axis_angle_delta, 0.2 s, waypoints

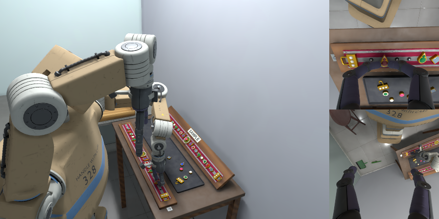R 280 -99 540, 0 0 -100, 0 100 0, 126, tips 0 -74 146, 0 74 147. L 304 235 34, 0 0 -100, -44 90 0, 13, tips 0 16 131, 0 -14 131. Base. Camera 357 -689 947, -3 87 -49, 100 4 2

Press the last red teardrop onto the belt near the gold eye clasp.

right position: 0.0 -0.1 0.0; rotation: 0.59 -0.81 0.01 0.1
left position: 0.0 0.0 -0.6; rotation: -0.02 -0.04 1.00 0.6; gripper: 0.0; thumb: 0.0 -1.0 -0.6; index: 0.0 1.4 -0.8
base: 0.0 0.0 0.0
